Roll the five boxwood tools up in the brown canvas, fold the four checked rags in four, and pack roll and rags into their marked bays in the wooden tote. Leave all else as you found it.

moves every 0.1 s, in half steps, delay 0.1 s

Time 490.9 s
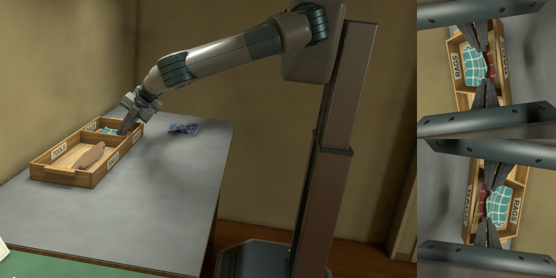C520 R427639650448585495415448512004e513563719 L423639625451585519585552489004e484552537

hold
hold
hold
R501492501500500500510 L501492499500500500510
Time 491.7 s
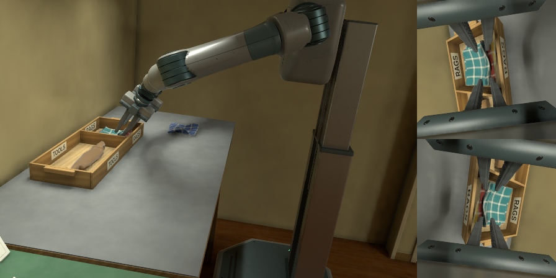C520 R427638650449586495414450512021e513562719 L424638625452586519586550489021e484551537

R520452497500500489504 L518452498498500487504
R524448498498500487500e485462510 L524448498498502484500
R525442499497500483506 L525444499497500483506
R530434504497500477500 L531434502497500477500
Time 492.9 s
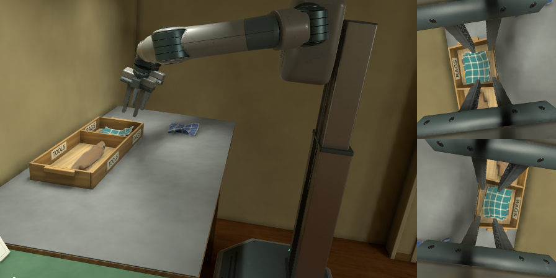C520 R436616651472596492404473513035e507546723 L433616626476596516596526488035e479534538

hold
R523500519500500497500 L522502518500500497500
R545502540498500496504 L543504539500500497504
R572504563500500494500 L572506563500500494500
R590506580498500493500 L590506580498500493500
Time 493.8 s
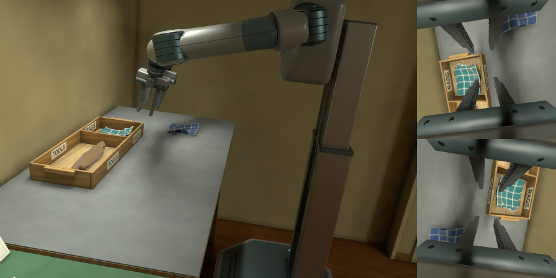C520 R451618665476597491403478513043e518547740 L448618641480597515597522488043e478537548

R605514589500498492500e581488586 L605512589500502492500
R607516588500500492500 L607516588498502490500
R608522586500500492500 L607522585
R610526585500500492503 L607526585498500493503
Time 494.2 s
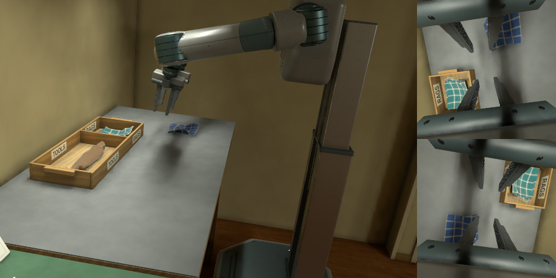C520 R466620679480598490403481513043e531546753 L463620654484598515598518487043e478540560

R608532584500500492500 L607532582500500494500
R608536581 L608534581500500494500
R607540579498500493500 L607538579500500494500
R605540575498500493500 L607540577500500494500e533538590
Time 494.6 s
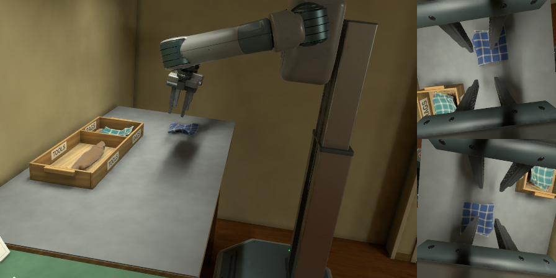C520 R483625692484598490402485514046e546545765 L479625667488598514598514487046e481545574

R597538570 L597538570500500494500
R585534559500500494500 L585534562
R559522540 L560522541
R534512522 L534512522
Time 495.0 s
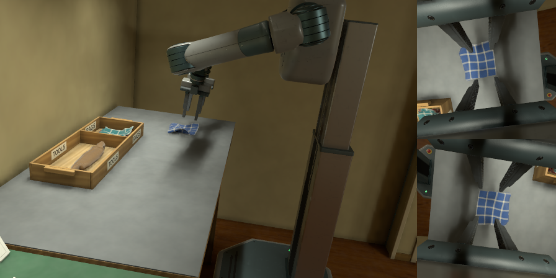C520 R497631704487599489402488514046e560543772 L494631678490599513599511487046e486551586

hold
R506500500
hold
hold
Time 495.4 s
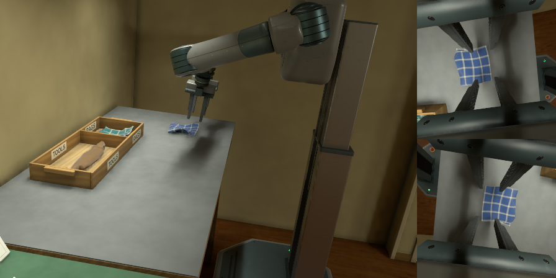C520 R501633706488599489402489514046e564542774 L498633681491599513599511487046e488552590

R497518497500500500505 L503518500501500499505
R493538496499500499508 L501538501503500497508
R490558493 L500560500
R490566493497498500500 L499568499
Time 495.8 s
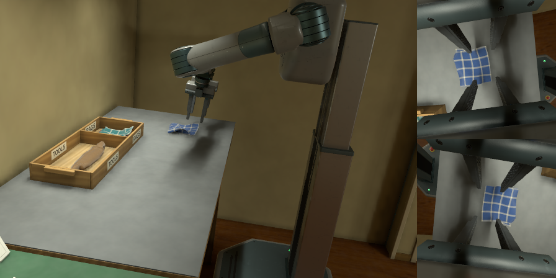C520 R501635706488599489401489514054e564543774 L498635682492599514599510487054e488554590

R494566494 L501568499503500500500
R498560496 L501560499
R500550497 L504550498
R501538499500500500500 L501538499
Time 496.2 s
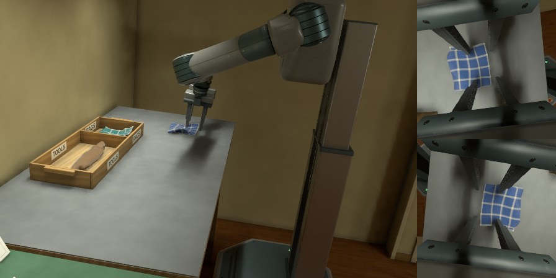C520 R500645706488599488401490513054e562548771 L498645682492599515599510487054e491560590

R501528499 L501528499
R501520499 L500520497
hold
hold
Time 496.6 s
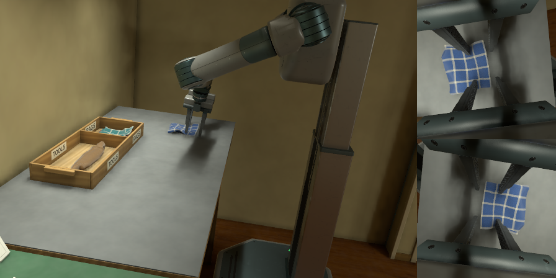C520 R500650706489599488401490513054e562551770 L498650682492599515599510487054e493563590

hold
hold
hold
R497502497500500503493 L499504499500500503493
R494502497500500503485 L494504497500500503485
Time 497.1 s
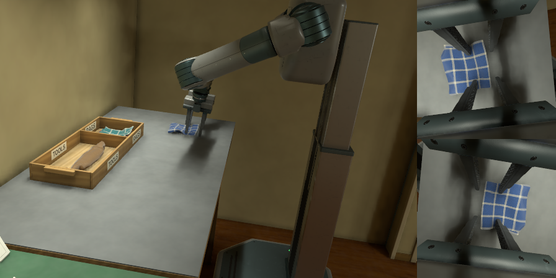C520 R500651706489599488401490513054e562551770 L498651682492599515599510487053e493563590

R490500499500500506500 L490502499500500506500
R489500500502502507490 L487502499502500507492
R486500500500502508490 L483502500502500510500
R486500500502500510493 L483502500502500510490
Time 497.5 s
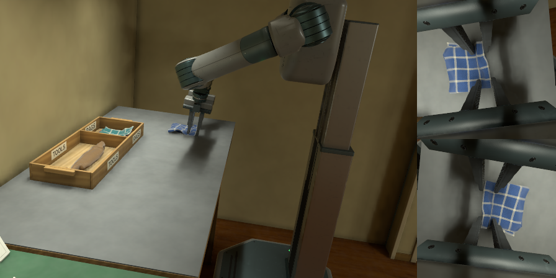C520 R499651706487598488402488513029e562551770 L497651682491598515599511487031e493563590

R486500500500500511500e503498503 L480502500502500513490e497494506
R486500500502500513492 L484500502503500514492
R486500500502500518500 L482502502503500520500
R489500500503500523493 L486500500503500523492
